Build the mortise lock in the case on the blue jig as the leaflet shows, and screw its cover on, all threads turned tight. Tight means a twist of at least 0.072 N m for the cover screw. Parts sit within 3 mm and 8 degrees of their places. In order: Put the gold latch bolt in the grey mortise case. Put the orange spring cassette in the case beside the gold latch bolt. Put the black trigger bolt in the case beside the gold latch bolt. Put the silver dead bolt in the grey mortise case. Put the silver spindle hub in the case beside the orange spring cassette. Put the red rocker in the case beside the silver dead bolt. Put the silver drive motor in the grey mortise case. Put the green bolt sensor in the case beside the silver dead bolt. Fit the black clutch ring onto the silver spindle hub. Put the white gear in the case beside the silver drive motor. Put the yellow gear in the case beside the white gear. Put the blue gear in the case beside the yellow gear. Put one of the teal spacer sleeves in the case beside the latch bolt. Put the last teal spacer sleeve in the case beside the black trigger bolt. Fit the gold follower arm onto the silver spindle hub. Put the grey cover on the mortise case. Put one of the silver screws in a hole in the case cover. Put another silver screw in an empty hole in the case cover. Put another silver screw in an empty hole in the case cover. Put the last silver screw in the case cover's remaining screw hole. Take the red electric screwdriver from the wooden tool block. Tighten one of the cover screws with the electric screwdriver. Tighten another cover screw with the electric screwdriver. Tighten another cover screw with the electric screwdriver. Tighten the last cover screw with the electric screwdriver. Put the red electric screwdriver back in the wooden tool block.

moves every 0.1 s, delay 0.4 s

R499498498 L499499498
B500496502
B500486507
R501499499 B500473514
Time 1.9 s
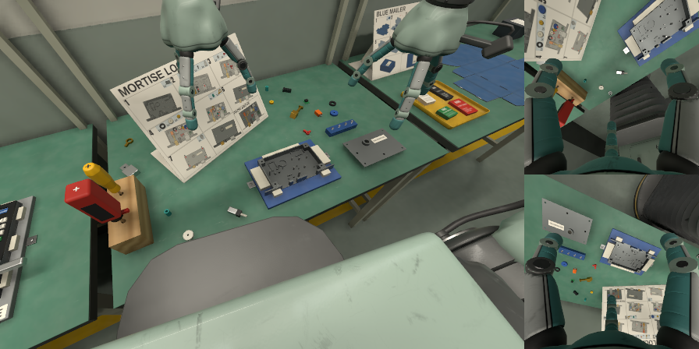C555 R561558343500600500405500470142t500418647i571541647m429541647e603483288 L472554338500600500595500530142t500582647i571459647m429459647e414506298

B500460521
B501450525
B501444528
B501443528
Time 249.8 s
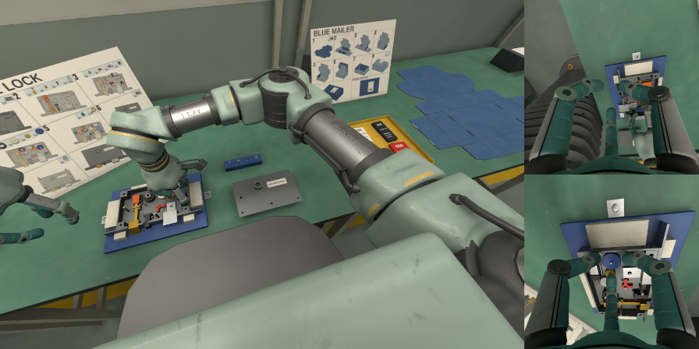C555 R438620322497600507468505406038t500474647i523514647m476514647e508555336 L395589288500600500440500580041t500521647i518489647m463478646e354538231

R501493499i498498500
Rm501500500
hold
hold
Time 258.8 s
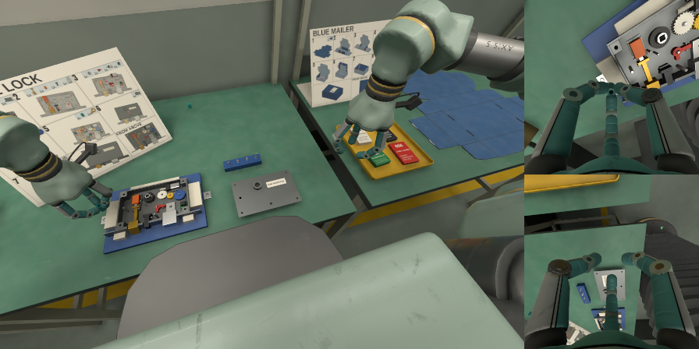C555 R552589337500600500468500405035t500474647i522513647m478513647e617538313 L396612308500600500596500529010t500513647i512494646m489494646e357543250

L500500499500501500500
L500499499
hold
hold
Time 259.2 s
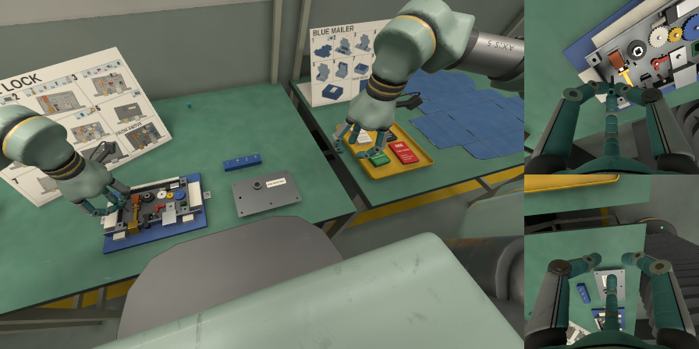C555 R552589337500600500468500405035t500474647i522513647m478513647e617538313 L403614310500600500596500529010t500513647i512494646m489494646e359543256

hold
hold
hold
hold
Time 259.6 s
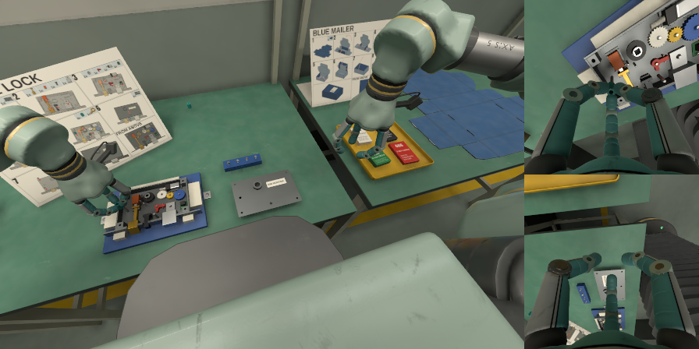C555 R552589337500600500468500405035t500474647i522513647m478513647e617538313 L403614310500600500596500528010t500512646i512494646m489494647e359543256

L502499500498500499500
L502500501497500499500
hold
L501501500i495502498m505502497
hold
L500501499
L500503499
L500505499
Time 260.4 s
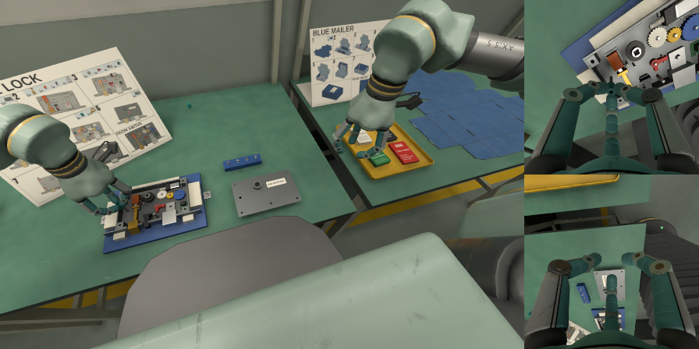C555 R552589337500600500468500405035t500474647i522513647m478513647e617538313 L404614310501600498596500528010t500512646i512494646m489494647e360543257

L500506499
L500506499
L500506499
L500507499
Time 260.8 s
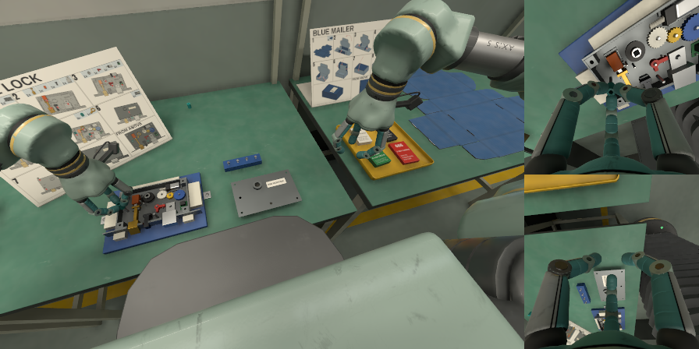C555 R552589337500600500468500405035t500474647i522513647m478513647e617538313 L404615310501600497596500528010t500512646i512493646m489494646e360543257

L500507499
L500506499
hold
hold
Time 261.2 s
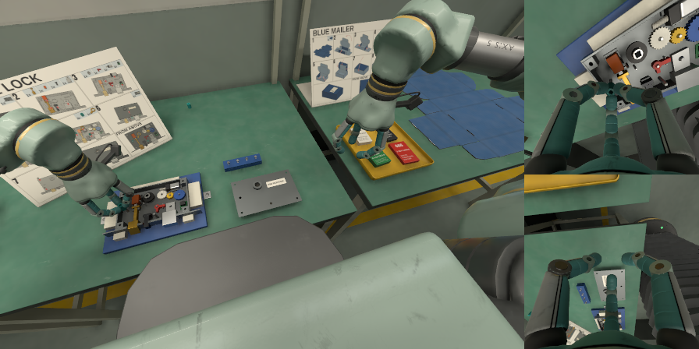C555 R552589337500600500468500405035t500474647i522513647m478513647e617538313 L404617310501600497596500528010t500512646i512493646m489494646e360545258

hold
hold
Lt500498499i496503498m504502498
Lt500499499i499501499m501501499
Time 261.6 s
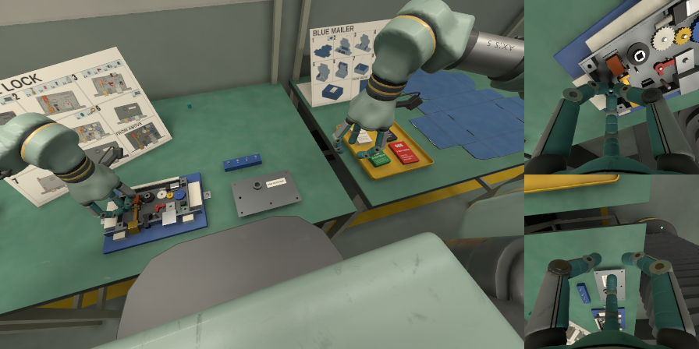C555 R552589337500600500468500405035t500474647i522513647m478513647e617538313 L404619310501600497596500528010t500512646i512493646m489494646e360546258

Lt500501500i501500500m499500500
Lt500502500i502499500m498499500
Lt500503500i502498500m498498500
Lt500502500
Li501499500
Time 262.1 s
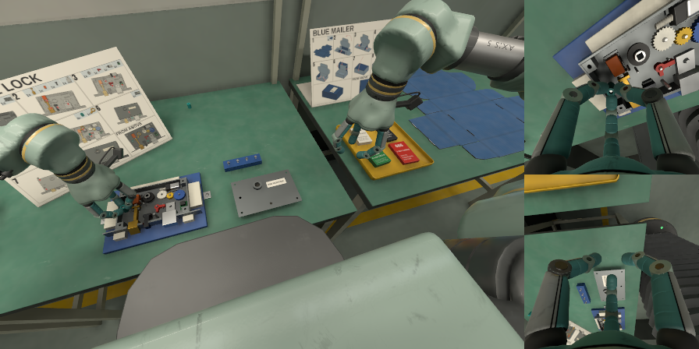C555 R552589337500600500468500405035t500474647i522513647m478513647e617538313 L404619310501600497596500528010t500513646i512493647m489494646e360546258

Lt500501500m499500500
L500498499m499500500
L500496499
L500493499
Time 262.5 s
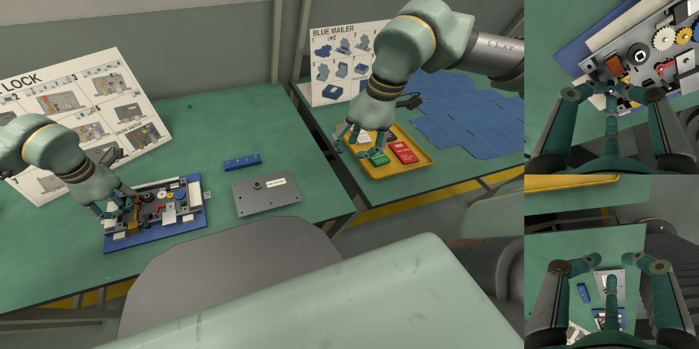C555 R552589337500600500468500405035t500474647i522513647m478513647e617538313 L404619310501600497596500528016t500516646i514491647m487492646e360546258

L500488499
L500483499
L500481499
L501481499
hold
L500491499
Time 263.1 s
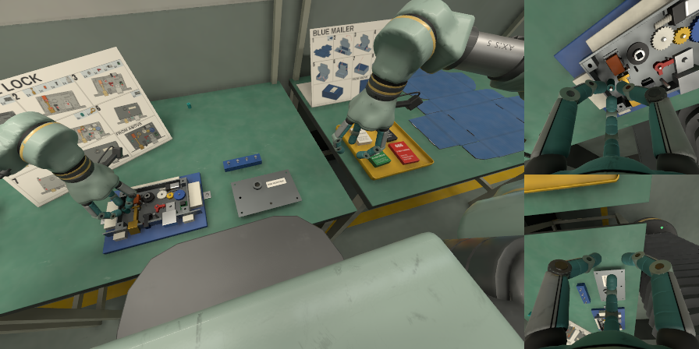C555 R552589337500600500468500405035t500474647i522513647m478513647e617538313 L404618310501600497596500528017t500516646i514491647m486492646e360545258

L500496499
hold
hold
hold
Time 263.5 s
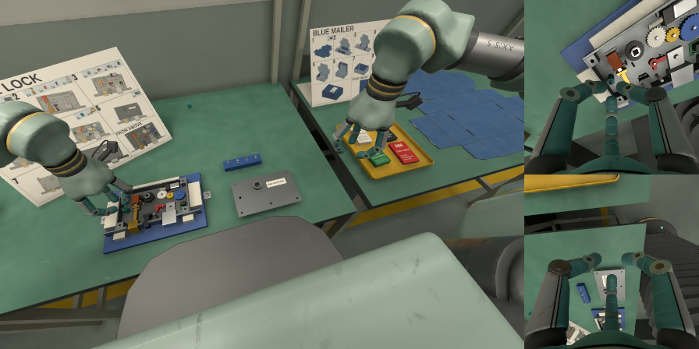C555 R552589337500600500468500405035t500474647i522513647m478513647e617538313 L404613310501600497596500528017t500516646i514491647m486492646e360543257

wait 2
B500501498
B498503492
B496506482
B493509471
B492512461
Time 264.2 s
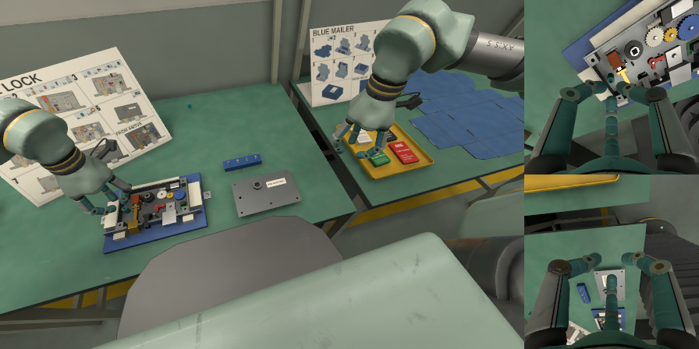C555 R552589337500600500468500405035t500474647i522513647m478513647e617538313 L404612310501600497596500528017t500516646i514491647m486492646e360542257

B490515452
B488518444
B486521436
B485523429
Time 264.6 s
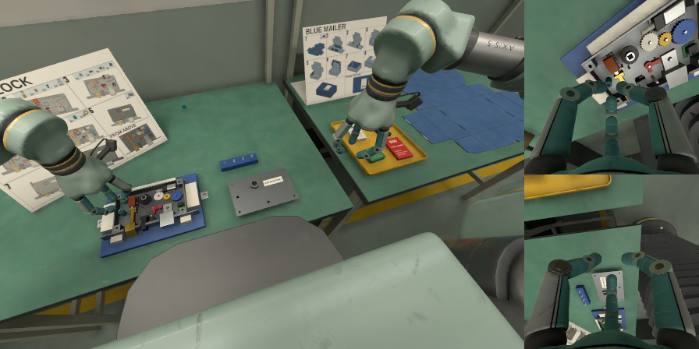C555 R552589336500600500468500405035t500474647i522513647m478513647e618538310 L404612310501600497596500528017t500516646i514491647m486492646e360542258

B484525423
B483527419
B482529415
B482529412
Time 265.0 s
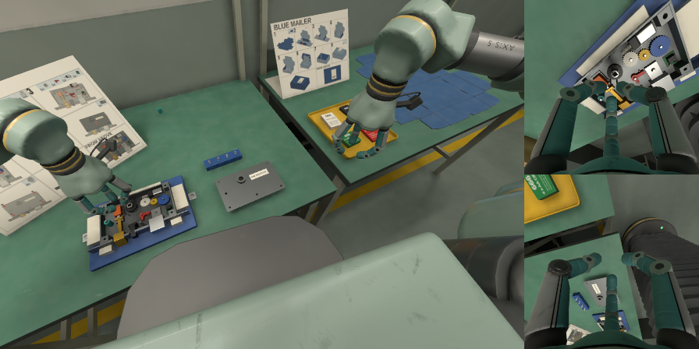C555 R551589337500600500468500405035t500474647i522513647m478513647e618538308 L404612310501600497596500528017t500516646i514491647m486492646e360542259

B482530410
B482530411
B482529412
B483528414
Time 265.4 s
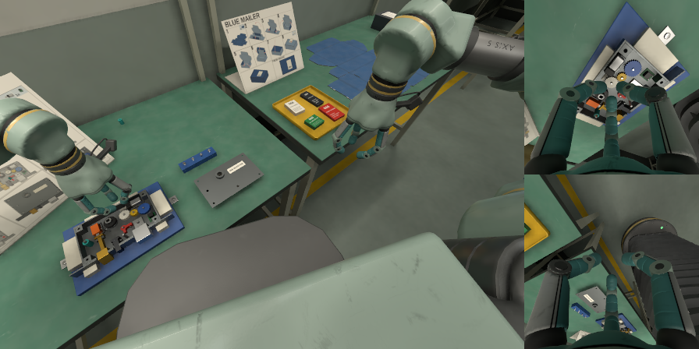C555 R551589337500600500468500405035t500474647i522513647m478513647e617538313 L404612310501600497596500528017t500516646i514491647m486492646e360542257

B484527417
B484526423
B485523429
B486521435
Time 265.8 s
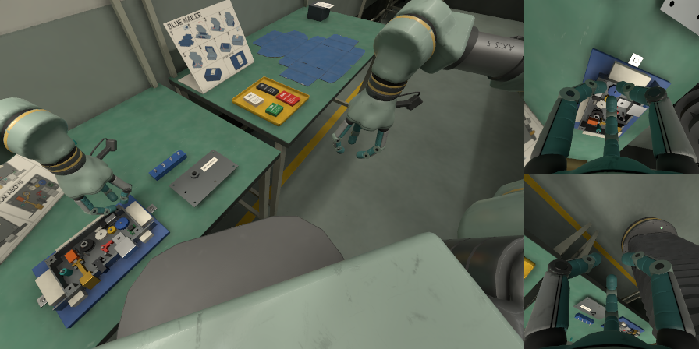C555 R552589337500600500468500405035t500474647i522513647m478513647e619538308 L404612310501600497596500528017t500516646i514491647m486492646e360542260

B488519442
B489516451
B491513460
B494510470
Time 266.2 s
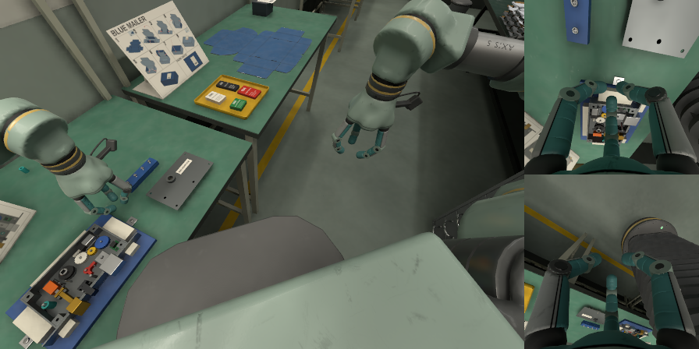C555 R552589337500600500468500405035t500474647i522513647m478513647e617538313 L404612310501600497596500528017t500516646i514491647m486492646e360542257

B496507480
B498503490
B497503491
B495508481
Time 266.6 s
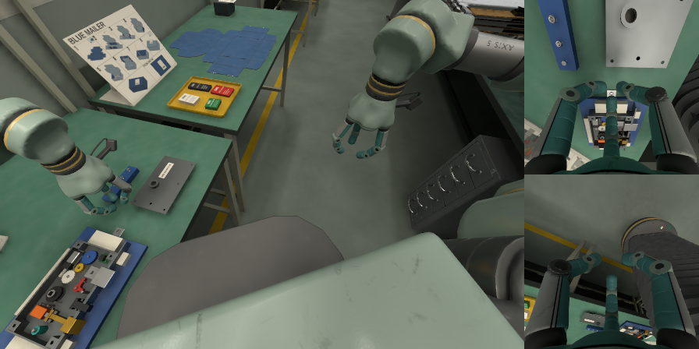C555 R552589337500600500468500405035t500474647i522513647m478513647e617538313 L404612310501600497596500528017t500516646i514491647m486492646e360542258

B491515465
B488522449
B485528437
B483532428
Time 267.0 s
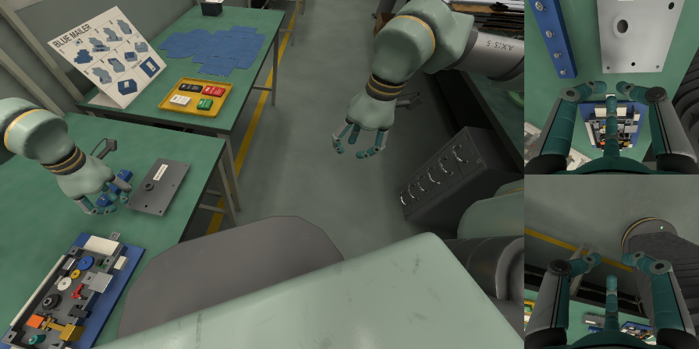C555 R551589337500600500468500405035t500474647i522513647m478513647e617538311 L404612310501600497596500528017t500516646i514491647m486492646e360542257

B481534424
B482534423
B483532427
B485528436
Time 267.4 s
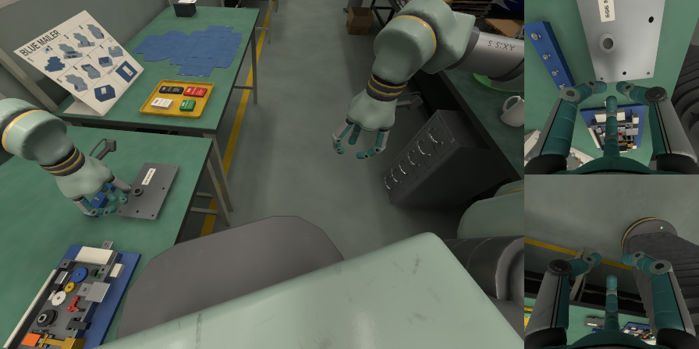C555 R551589336500600500468500405035t500474647i522513647m478513647e618538308 L403612310501600497596500528017t500516646i514491647m486492646e359542259

B487522448
B491516462
B495509479
hold
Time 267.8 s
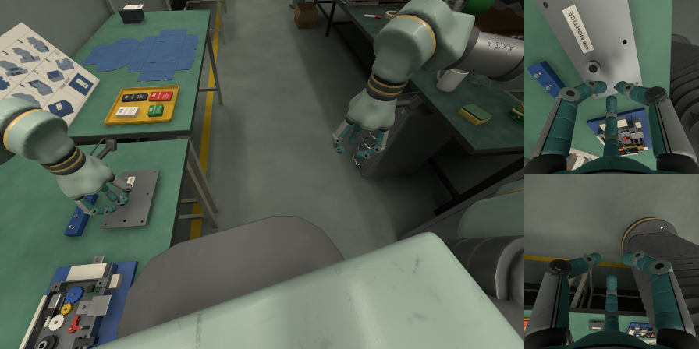C555 R552589337500600500468500405035t500474647i522513647m478513647e618538310 L404612311501600497596500528017t500516646i514491647m486492646e360542260

hold
hold
hold
hold
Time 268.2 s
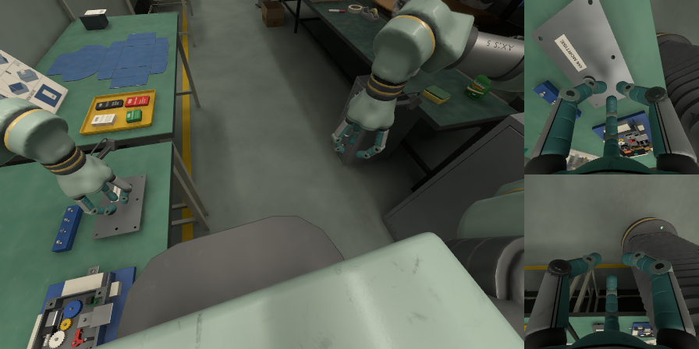C555 R552589337500600500468500405035t500474647i522513647m478513647e618538314 L404612311501600497596500528017t500516646i514491647m486492646e361542258

hold
hold
hold
L500498499t500501500i501500500m499499500
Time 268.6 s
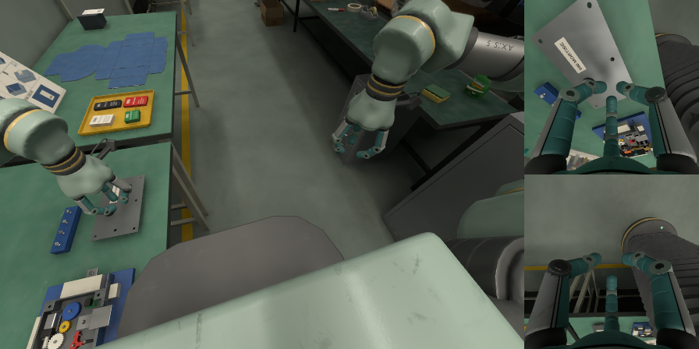C555 R551589337500600500468500405035t500474647i522513647m478513647e617538313 L404612310501600497596500528017t500516646i514491647m486492646e360542257

L496496496t500502500i502499500m498499500
L489494492
L471493481
L452494470500499500500
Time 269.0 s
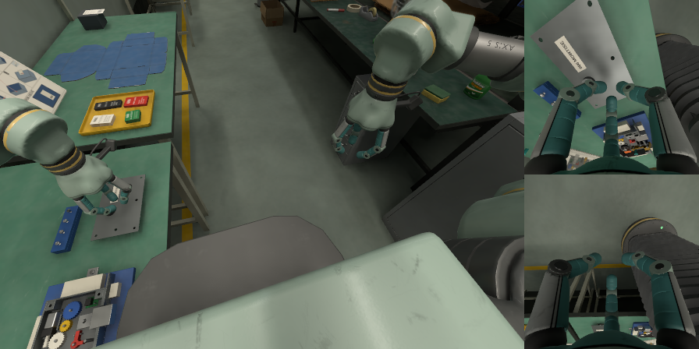C555 R552589337500600500468500405035t500474647i522513647m478513647e617538313 L404612310501600497596500528017t500516646i514491647m486492646e360542257

L436496460501498500500
L426498454501497500500
L421499451
L420500450500497500500
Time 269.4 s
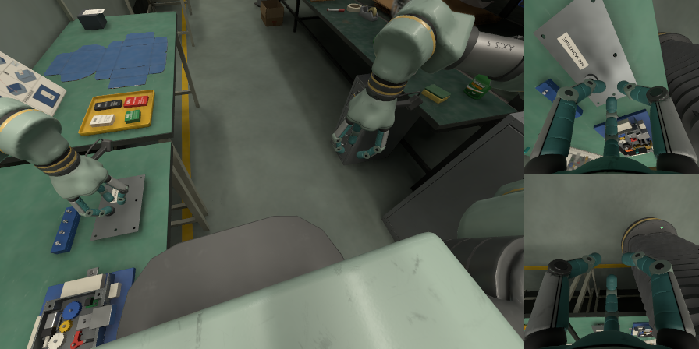C555 R552589337500600500468500405035t500474647i522513647m478513647e617538313 L401611309501600497596500528021t500518646i516491647m484491646e359542254

L420500450500497501500
L420500450500497501500
L420500450500497501500
L419500449
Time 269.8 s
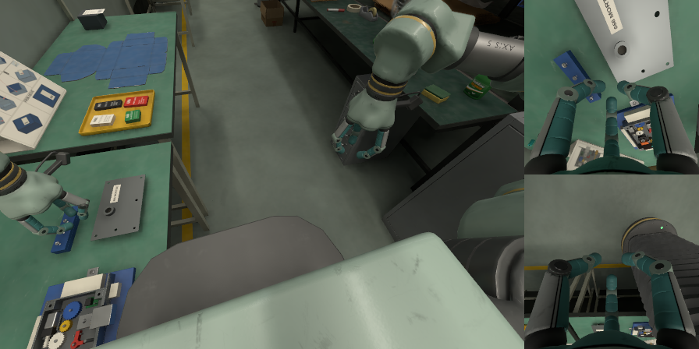C555 R552589337500600500468500405035t500474647i522513647m478513647e617538313 L381610297501600498595500530021t500518646i516490647m484491647e354542233

L419500449501497501500
L420500449
L420500449501497501500
L420500450500497501500
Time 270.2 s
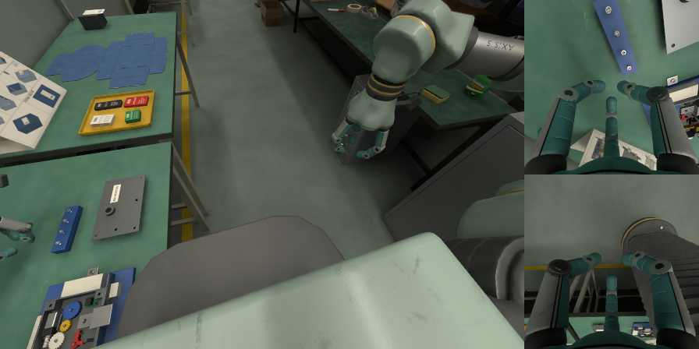C555 R552589337500600500468500405035t500474647i522513647m478513647e617538313 L355611281501600498594500533021t500518646i516490647m484491647e354546209

L420500450500497501500
L420500450500497501500
L421501451
L424503452500498501500
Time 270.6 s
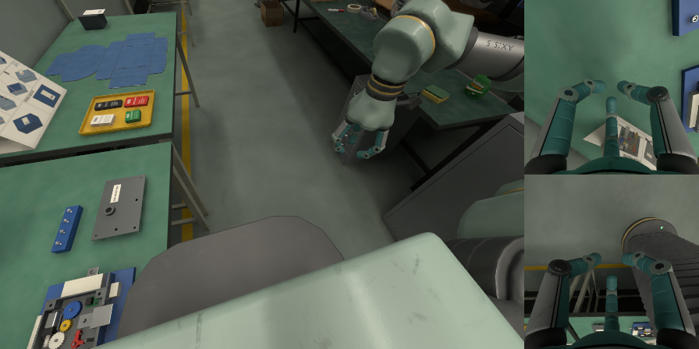C555 R552589337500600500468500405035t500474647i522513647m478513647e617538313 L334611268501600499594499535021t500518646i516490647m484491647e355547201

L435512459
L448520467500499501500
L466522479e495503533
L481518488500500502500e497503522
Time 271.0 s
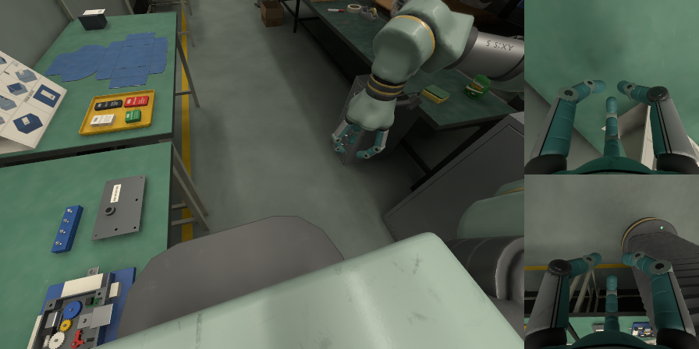C555 R552589337500600500468500405035t500474647i522513647m478513647e617538313 L310612253501600500592499538021t500518646i516490647m484491647e356548200

L492510495e499501512
L498504498
hold
hold
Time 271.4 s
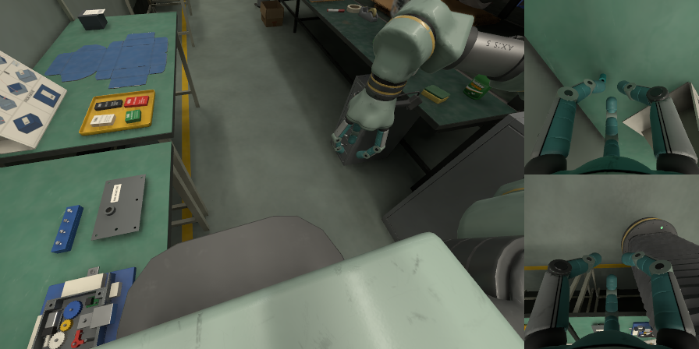C555 R552589337500600500468500405035t500474647i522513647m478513647e618538313 L292617242502600500592498540021t500518646i516490647m484491647e354548210

hold
hold
hold
hold
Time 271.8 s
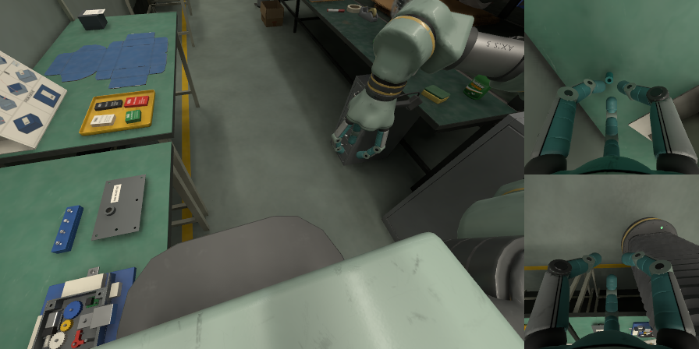C555 R552589337500600500468500405035t500474647i522513647m478513647e618538313 L290620241500600500592500539021t500518646i516490647m484491647e354549213

L503497500
hold
hold
hold
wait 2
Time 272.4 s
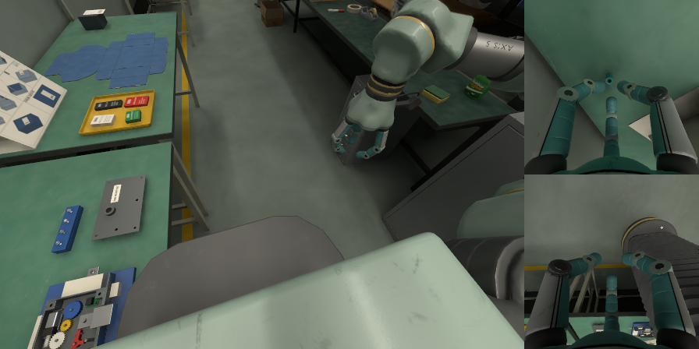C555 R552589337500600500468500405035t500474647i522513647m478513647e618538313 L290620241500600500592500539021t500518646i516490647m484491647e354549213

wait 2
L499501502
L498504505
L498509506
L499513505
L500513502
L501510501
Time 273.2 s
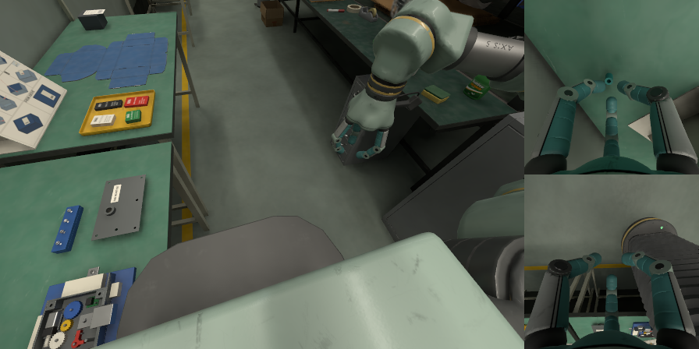C555 R552589337500600500468500405035t500474647i522513647m478513647e617538313 L290620242500600500592500539021t500518646i516490647m484491647e353549213

L501505499
hold
hold
hold
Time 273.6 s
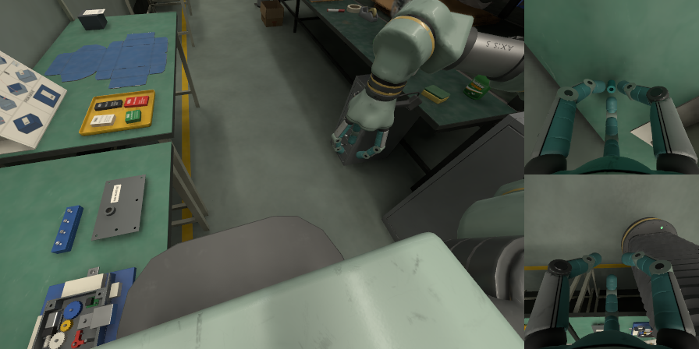C555 R552589337500600500468500405035t500474647i522513647m478513647e618538313 L290625243500600500592500539021t500518646i516490647m484491647e353550217

Lt500496500i496502500m503502500
Lm504502500
Lt500496500i496503500m504502500
Lt500496500i495503500m504503500
Lt500496500m504503500
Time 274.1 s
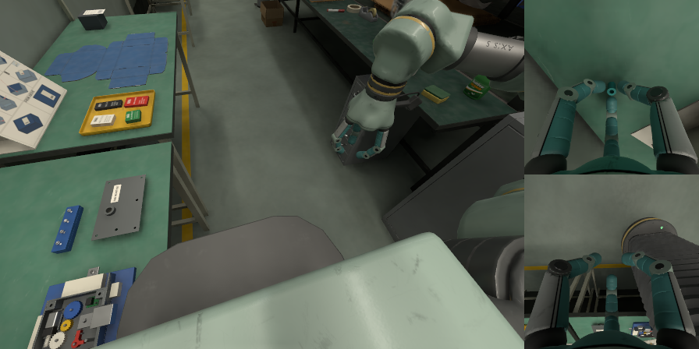C555 R552589337500600500468500405035t500474647i522513647m478513647e618538313 L289625243500600500592500539020t500518646i516491647m484491647e353551217

Lt500499500i499500500m502501500
Lt500497498i495503497m505502497
Lt500496498i494504496m506503496
Lt500497498i495503497m505503497
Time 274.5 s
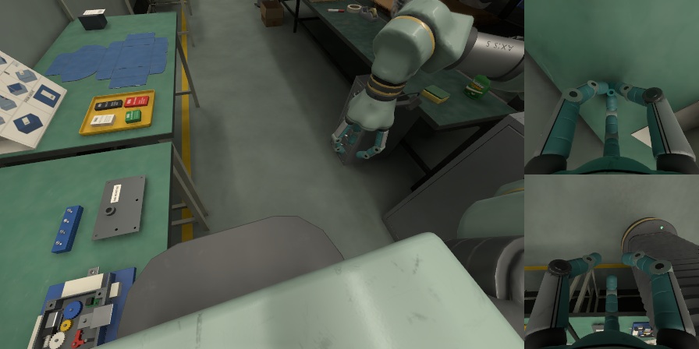C555 R552589337500600500468500405035t500474647i522513647m478513647e618538313 L289625243500600500592500539011t500513647i512493647m488493647e353551217

Lm504502498
hold
hold
L502492500
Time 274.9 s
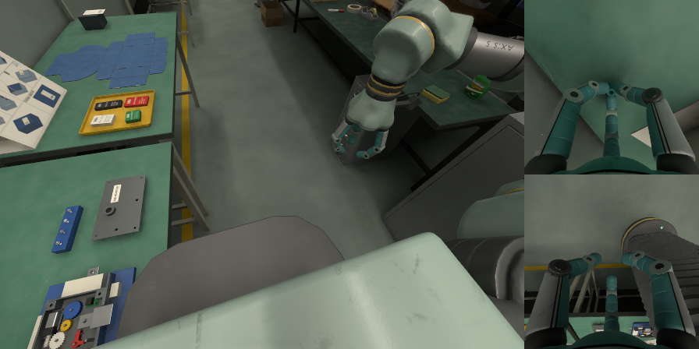C555 R552589337500600500468500405035t500474647i522513647m478513647e618538313 L289625243500600500592500539010t500513646i511494647m489494646e353551217

L503484501500499500500
L511468509500498500500
L522457520500496500500
L539458536500494500500i495503497
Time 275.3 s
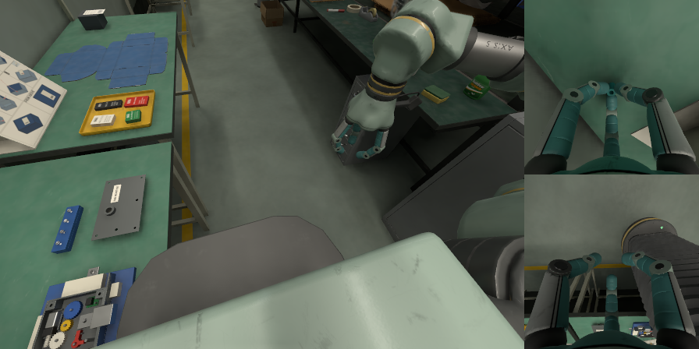C555 R552589337500600500468500405035t500474647i522513647m478513647e618538313 L289625243500600500592500539010t500513646i511494647m489494646e353551217

L552468549500492501500t500496498m505503497
L562481557500490501500
L567489562500490500500
L569494563500489500500
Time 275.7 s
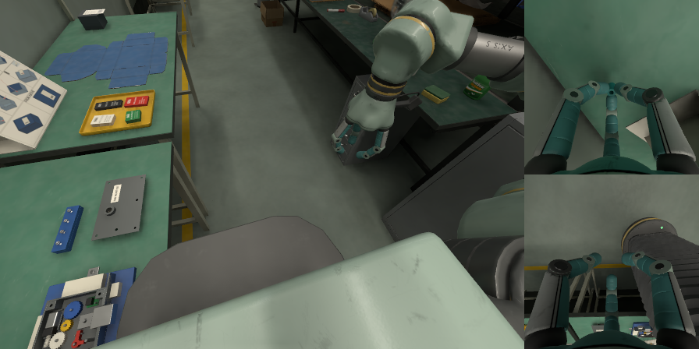C555 R552589337500600500468500405035t500474647i522513647m478513647e618538313 L294616247500600500591500542010t500513646i511494647m489494646e354547211

L570495564500489499500
Re498500501 L570496564500489499500e497492530
L570496565501489499500
L570496564501489500500
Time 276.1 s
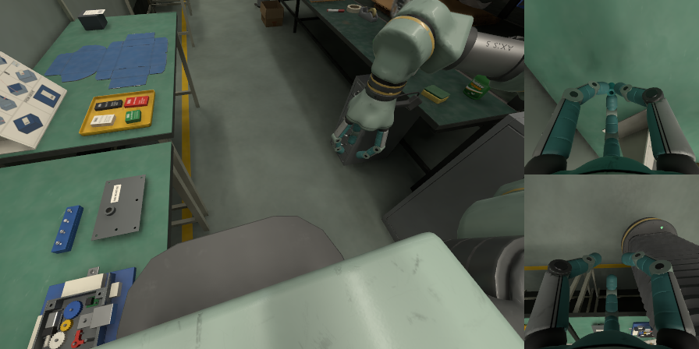C555 R552589337500600500468500405035t500474647i522513647m478513647e617538313 L309611263499600500587501550010t500513646i511494646m489494646e354546208

L570496564501489500500
L570496564500489500500
L570496564500490499500
L569496564500490499500
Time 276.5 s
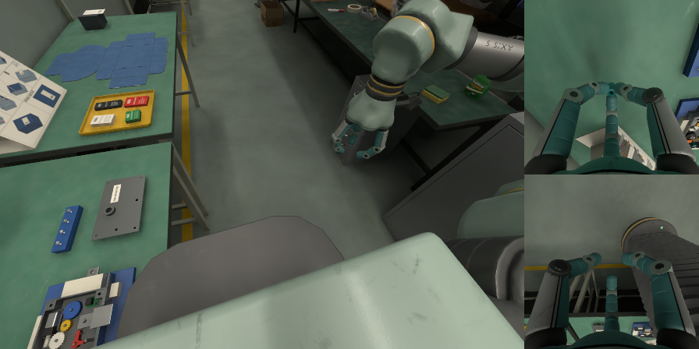C555 R552589337500600500468500405035t500474647i522513647m478513647e617538313 L329611282500600500581500559010t500513646i511494646m489494646e353545215

L569497564501490499500
L569497564501489500500
L570497564501489500500
L570497564500489500500
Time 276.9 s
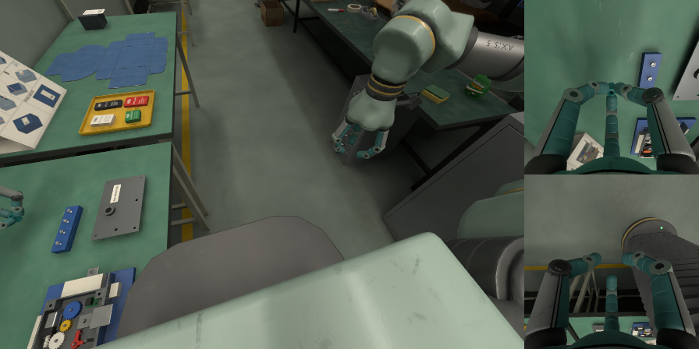C555 R552589337500600500468500405035t500474647i522513647m478513647e617538313 L352610304500600499573501568010t500513646i511494646m489494646e354542234

L569497564500489500500
L569496564500490500500
L567497562501491500500
L562498556
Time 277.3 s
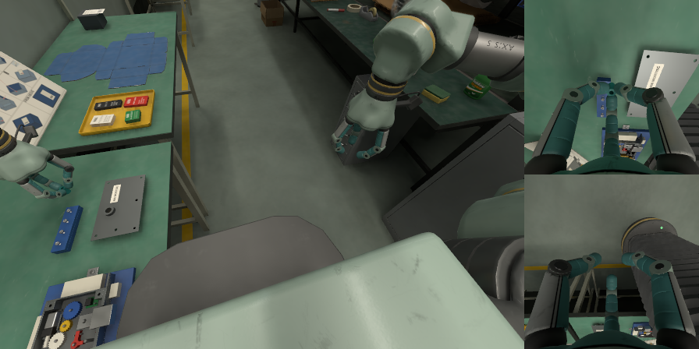C555 R552589337500600500468500405035t500474647i522513647m478513647e617538313 L372609323500600500565500576010t500513646i511494646m489494646e359542254

L553500548
L538502534
L523504520
L511504509
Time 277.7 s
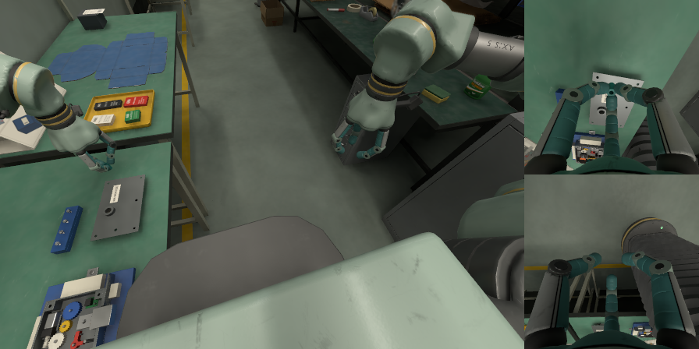C555 R552589337500600500468500405035t500474647i522513647m478513647e617538313 L391609342500600499557501582010t500513646i511494646m489494646e370542275

hold
hold
hold
hold
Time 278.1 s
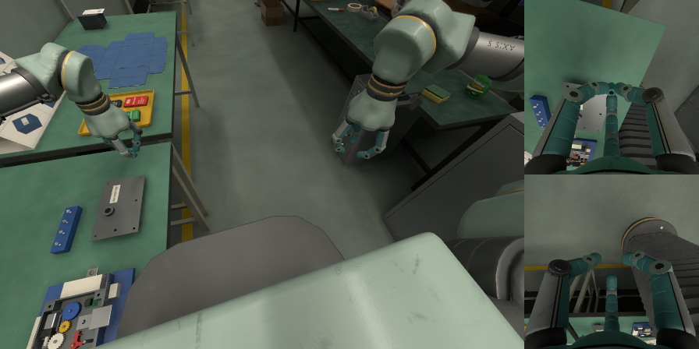C555 R552589336500600500468500405035t500474647i522513647m478513647e617538312 L401610351500600500557501582010t500513646i511494646m489494646e377543284

hold
hold
L498499498
hold
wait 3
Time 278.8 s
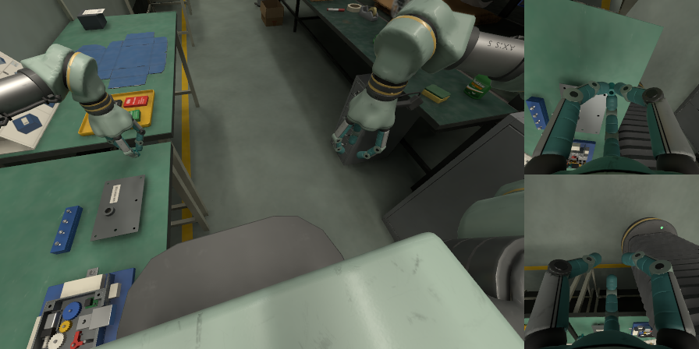C555 R552589337500600500468500405035t500474647i522513647m478513647e617538312 L401610352500600500557500582010t500513646i511494646m489494646e378543285

Li494502498m505502498
B495500502
B487499506
B475498511
B464497516
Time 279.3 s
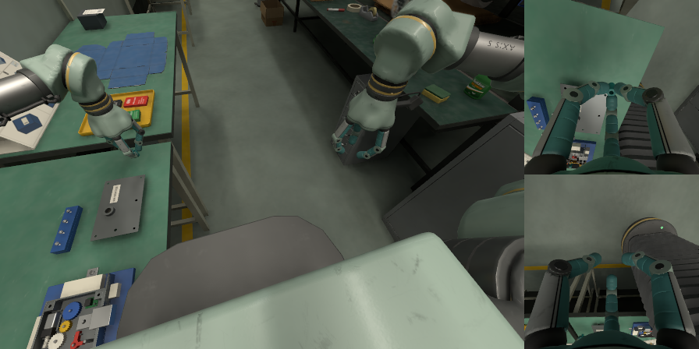C555 R552589337500600500468500405035t500474647i522513647m478513647e617538312 L401610351500600500557500582010t500513646i511494646m489494646e378544285

B454497521
B445496525
L500499498 B438495528
B433494530
